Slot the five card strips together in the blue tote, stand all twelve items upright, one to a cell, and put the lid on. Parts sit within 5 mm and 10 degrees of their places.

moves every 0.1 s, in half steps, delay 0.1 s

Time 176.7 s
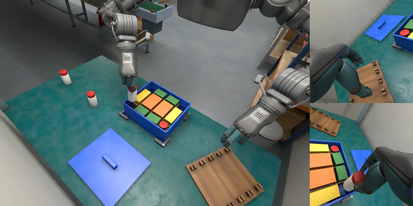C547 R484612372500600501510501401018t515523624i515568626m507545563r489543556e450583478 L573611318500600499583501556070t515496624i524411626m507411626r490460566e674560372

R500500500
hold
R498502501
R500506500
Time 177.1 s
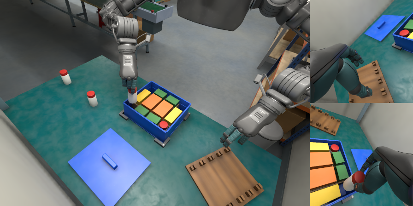C547 R484612372500600500510500401018t515523624i515568626m507545563r489543556e450583479 L573611318500600499583501556070t515496624i524411626m507411626r490460566e674560372

R501514497
R502524499
R500534500
R498540501
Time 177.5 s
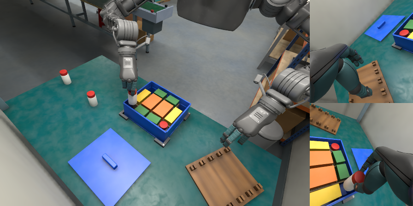C547 R485616372500600501510501401018t515523624i515568626m507545563r489543556e451584480 L573611318500600499583501556070t515496624i524411626m507411626r490460566e674560372

R498542501
R500544500t502512498
R500546500
R500542500
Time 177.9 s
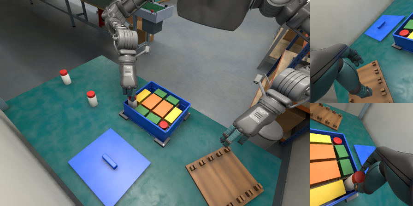C547 R484626372500600500510500401018t515523624i515568626m507545563r489543556e453587481 L573611318500600499583501556070t515496624i524411626m507411626r490460566e674560372

R500536500
R500528500
R500524500t501509498i501491498
R500516500t500503499i500497499
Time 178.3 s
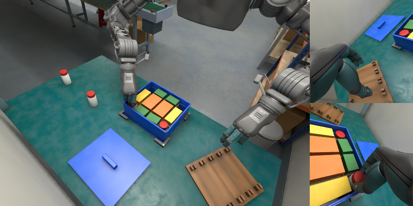C547 R484633372500600500511500401018t516523625i515568626m507545563r489543556e454589482 L573611318500600499583501556070t515496624i524411626m507411626r490460566e674560372

R500508500t500499500i500501500
Rt500497500i500503500
R498502501t500496500i500504500
hold
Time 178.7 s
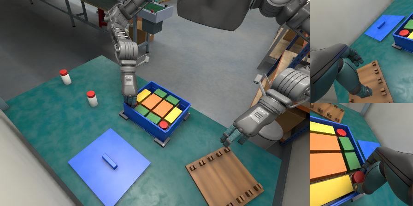C547 R485635372500600500511500401020t517522625i515569626m507545563r489543556e454590482 L573611318500600499583501556070t515496624i524411626m507411626r490460566e674560372

Ri500504500
Rt499496500
R497498499t499495500i500505500
R497478499t498494500i500506500
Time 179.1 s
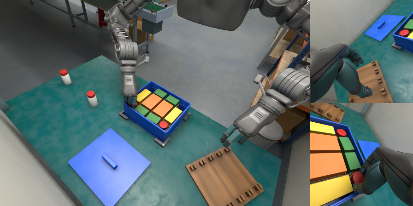C547 R485635372500600500511500401021t517521624i516570625m507545563r489543556e454590482 L573611318500600499583501556070t515496624i524411626m507411626r490460566e674560372

R488460503500504500500t498489500i500512500m500499503r500499502
R452460514500518500500t497490500i499508500m500499506r500499505
R419474524500532500500t496490500i499504500r501499505
R403490531500538500500t499500500i500499500m499500506r501499506e479478543
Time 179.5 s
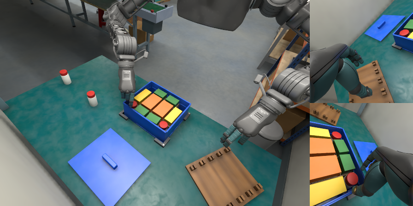C547 R477628374499600500501500400036t515511624i515581625m507544567r489542559e451586486 L573611318500600499583501556070t515496624i524411626m507411626r490460566e674560372

R397500530500540500500t500504500i500498500m499500506r500499505e480478542
R394504529500542500500t501505500r500499504
R395506531500542500500
R395506531500542500500r500500501
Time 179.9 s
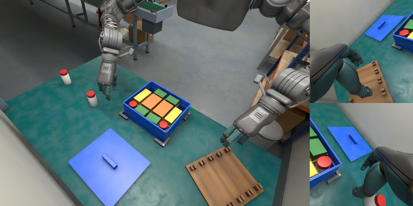C547 R455628381500600500470500404033t515514624i515579625m506543574r490540565e448582495 L573611318500600499583501556070t515496624i524411626m507411626r490460566e674560372

R401506528500540500500
R423502522500532500500
R449502516501522502500
R475502508
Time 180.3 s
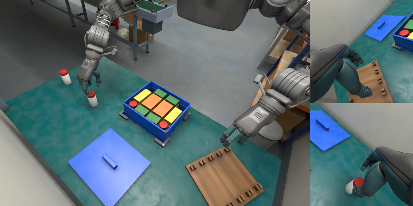C547 R435629386500600501445500417032t515514624i515579625m506544574r490540566e447581498 L573611318500600499583501556070t515496624i524411626m507411626r490460566e674560372

hold
R500500500500500500500
hold
R500504500
R501516497
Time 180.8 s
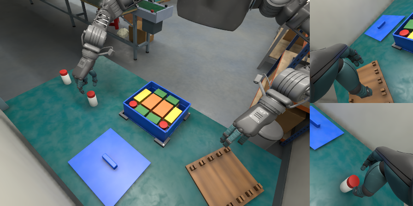C547 R434629387500600501444500417032t515514624i515579625m506544574r490540566e447581498 L573611318500600499583501556070t515496624i524411626m507411626r490460566e674560372

R502528499t500505500i500495500
R502534499
R502532499i500495500
R500522500t500504500i500495500
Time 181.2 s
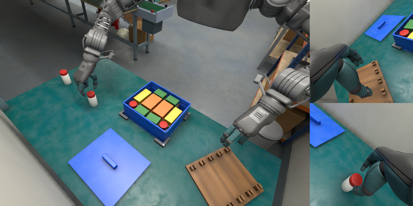C547 R434635387500600501444501417026t515518624i515575625m506543574r490540566e449583498 L573611318500600499583501556070t515496624i524411626m507411626r490460566e674560372

R500512500t500504500i500495500
Ri500495500
Rt500504500i500495500
Rt500504500i500495500
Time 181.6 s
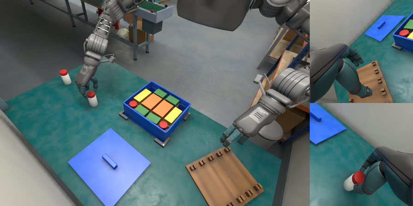C547 R434637387500600501444501417020t515522624i515570626m506543574r490540566e449584498 L573611318500600499583501556070t515496624i524411626m507411626r490460566e674560372

Rt500501500i500498500
Rt500505499i500494499m500500499r500500499
Rt501509498i501490497m500500497r500500497
R500496500t501511498i501489497
R500480500t501513497i502488497m500500497r500500497
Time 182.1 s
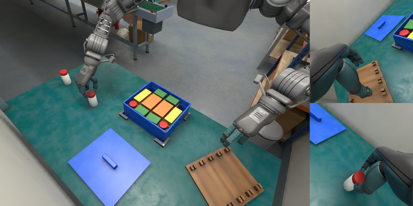C547 R434637387500600501444501417018t515523624i515568625m506543572r490541564e449584498 L573611318500600499583501556070t515496624i524411626m507411626r490460566e674560372

R502456499m500500497r500500497
R507430500500498500500m500500497e483472503
R518414503500494500500m500500497r500501497
R533410509502490499500
